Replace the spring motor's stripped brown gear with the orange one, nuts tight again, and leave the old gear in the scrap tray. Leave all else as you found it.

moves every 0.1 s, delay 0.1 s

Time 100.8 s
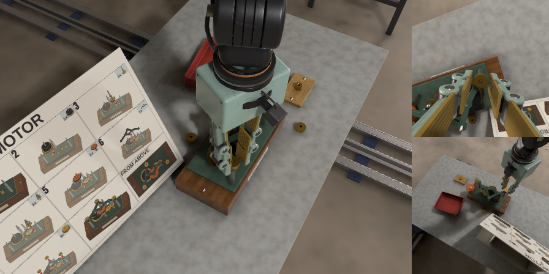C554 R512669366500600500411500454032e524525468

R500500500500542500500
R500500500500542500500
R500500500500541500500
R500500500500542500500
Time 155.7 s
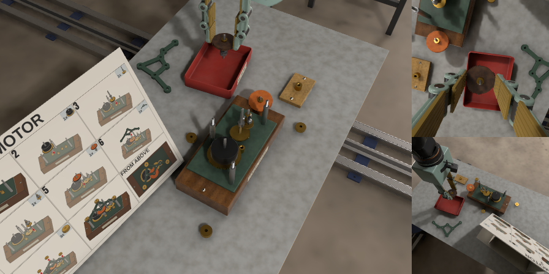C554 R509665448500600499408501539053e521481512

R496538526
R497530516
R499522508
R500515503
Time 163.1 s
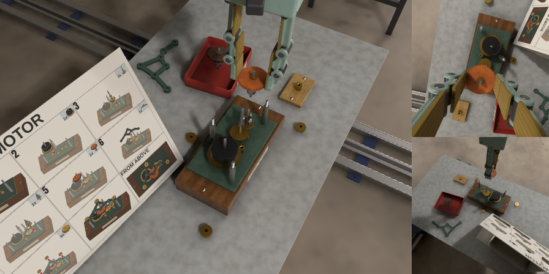C554 R520638391501600502409500541053e529496492

R497556492498499500500
R499551497498499500500
R500544499498499500500
R500531501
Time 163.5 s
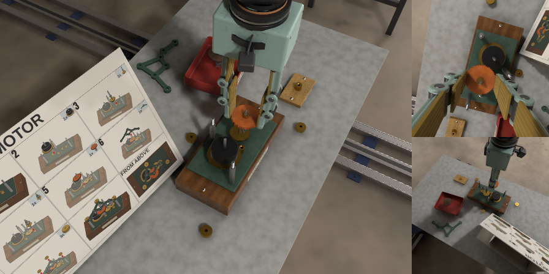C554 R518660386500600501408500540053e527507481

R500520501
R500510501
hold
hold
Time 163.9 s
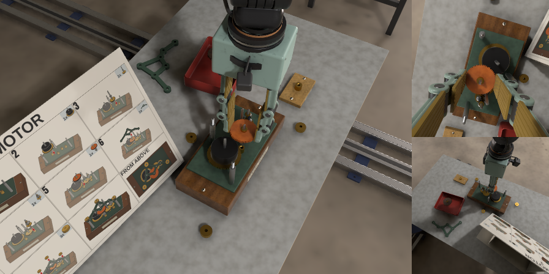C554 R518670386500600500408500539053e527511478

hold
R500501500
R500503500
R500504500
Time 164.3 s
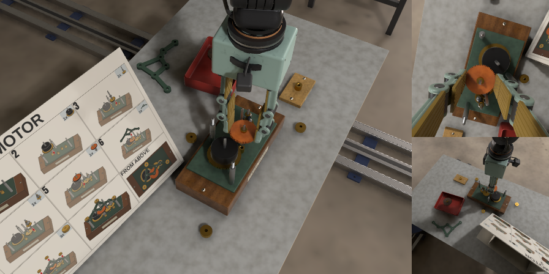C554 R518670386500600500408500539053e527511478

R500505500
R500505501
R500505501
R500505500
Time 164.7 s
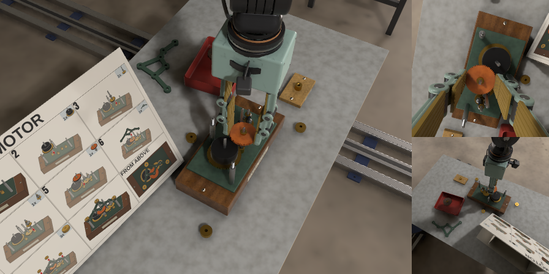C554 R518672386500600500408500539053e527512477

R500505500
R500506500
R500505500
R500505500
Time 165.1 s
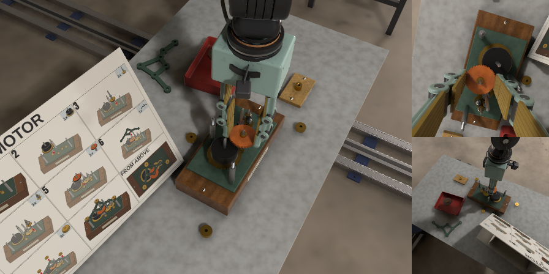C554 R518674386500600500408500539053e527513476

R500505500
R500500500
hold
hold
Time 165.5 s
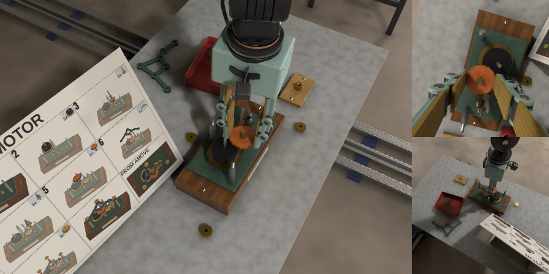C554 R518675386500600500408500539053e527514476

hold
hold
hold
R500500500500500500516
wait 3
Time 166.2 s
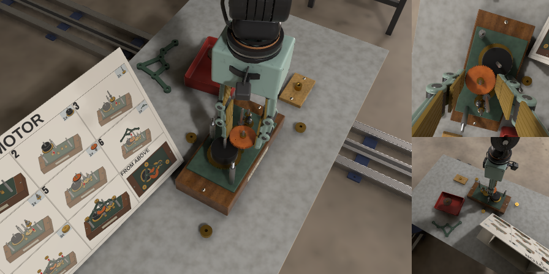C554 R518675386500600500408500539065e527514476

hold
R500496500
R500491500
R500481500
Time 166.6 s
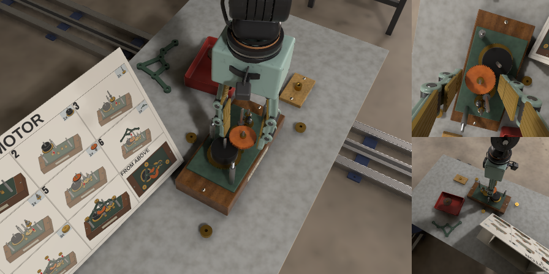C554 R518675386500600500408500539070e527513476

R500472500500499500534
R497463505500498500500
R492459511500497500500
R484465522501496500500
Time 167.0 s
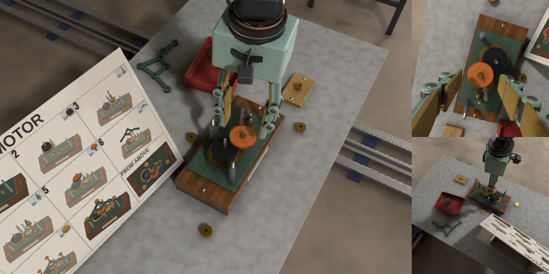C554 R518664387500600499408500538070e527507481

R476474533501495500500
R470486541501494500500
R468494544501494500500
R468502544502495500500
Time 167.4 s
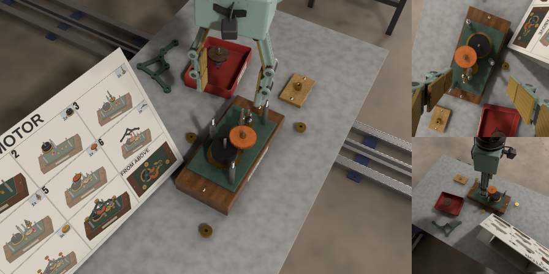C554 R509652399500600498405500531104e523496493

R468506544502495500500
R468509544502495500500
R468511543502495501500
R469514543502494501500
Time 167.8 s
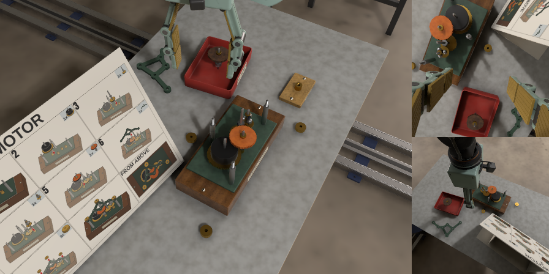C554 R496654418501600498403501524104e515489502

R469516543502494501500
R470517542502495501500
R470518541501495501500
R471521540501495501500
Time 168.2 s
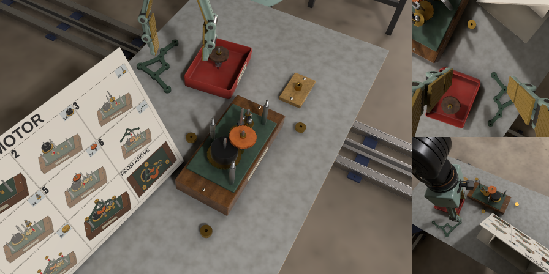C554 R483661435501600499401501516104e507486508

R471524540501495501500
R472528538502495501500
R474531536501495501500
R478534530501495501500
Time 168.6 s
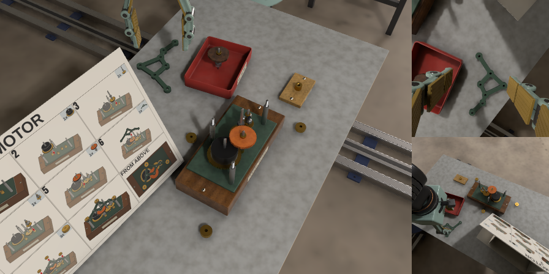C554 R471670452501600499400501508104e497487511

R484536523501495501500
R490531513
R496523506501498501500
R499512501
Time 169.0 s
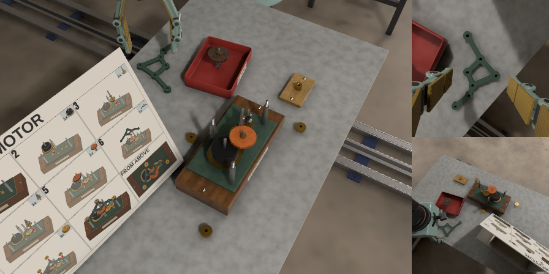C554 R464685462501600499400501502104e487494507

hold
hold
R500499500500500501500
hold
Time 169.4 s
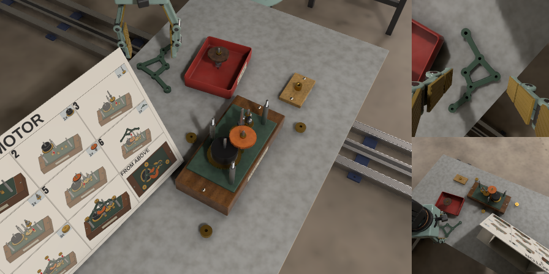C554 R464688462501600500400501501104e486496505

hold
R500501500
R500506500
R500513500
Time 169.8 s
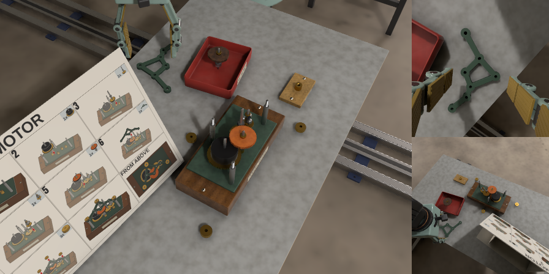C554 R464688462500600500400500501104e486496505

R499521500
R499524500
R500521500
R500513500
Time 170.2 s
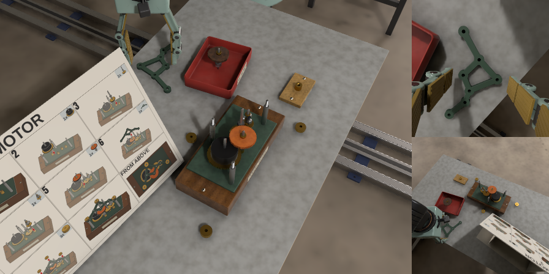C554 R463695462500600500400500501104e484501500

R500506501
hold
hold
R500499500500500500479
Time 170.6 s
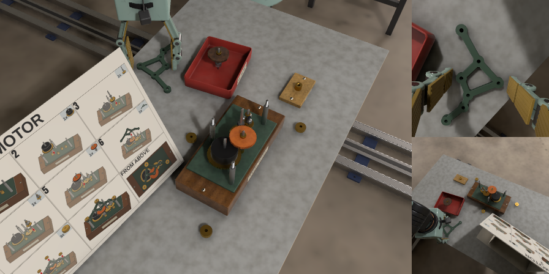C554 R463699462500600500400500501104e482504498

hold
hold
hold
hold
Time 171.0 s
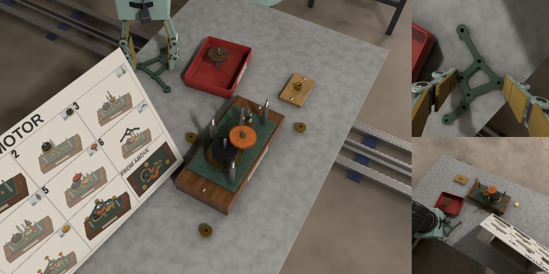C554 R463699462500600500400500501088e483503498

hold
R500500500500500500492
hold
hold
hold
